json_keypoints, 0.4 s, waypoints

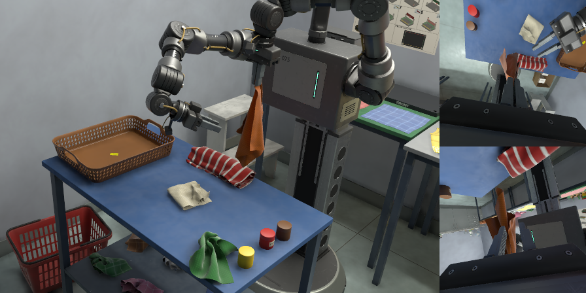R 488 -63 245, -75 51 -42, -56 -83 0, 28. L 430 41 422, -5 -9 -99, 0 -100 9, 2. Base. Camera 1591 918 947, -67 -58 -47, -68 73 7
{"right": {"points": [577.8, -125.0, 295.2, 501.3, -43.7, 245.1, 474.4, -83.1, 244.9]}, "left": {"points": [436.5, 51.9, 541.5, 430.4, 30.3, 423.1, 430.4, 52.2, 421.1]}, "base": [0.0, 0.0, 0.000]}

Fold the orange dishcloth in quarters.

{"right": {"points": [548.5, -78.3, 309.2, 465.2, -5.4, 257.0, 442.3, -47.3, 257.1]}, "left": {"points": [436.6, 51.2, 541.5, 430.5, 30.7, 423.0, 430.5, 50.6, 421.2]}}
